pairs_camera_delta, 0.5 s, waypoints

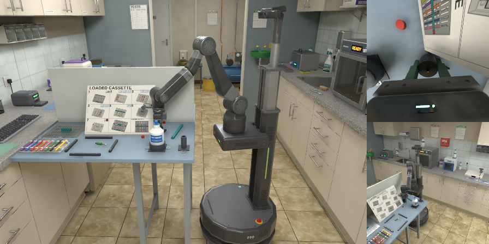R -141 51 1594, 2 93 37, 6 -37 93, 44. Base. Camera 1555, -2 -93 -37

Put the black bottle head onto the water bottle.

position x=-3 y=-122 z=-72 rotation rx=-0.2 ry=-7.4 rz=-2.7 grip=-10 | base forward=+0 left=+0 turn_left=+0.0
